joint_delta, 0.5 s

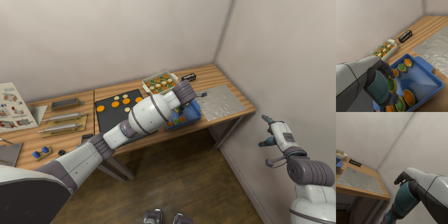R joints -15 27 19 129 26 -35 7, 516 -413 936, 55 -1 -83, 83 -2 55, 86, tips 21 -14 152, 22 130 153, 9 54 93. L joints 43 19 -48 110 6 -107 72, 615 26 901, -8 -4 -100, -90 -43 9, 48, tips 21 -23 153, 34 -91 154, 9 -93 154. Torso joints 548. Base. Head 9 53. Camera 129 11 1518, 59 9 -80, 15 -99 0

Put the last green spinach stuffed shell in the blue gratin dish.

R500501500501501501500501t500500500i500500500m500500500 L526422478406462493541485t500496499i500502499m500502499 B500500500
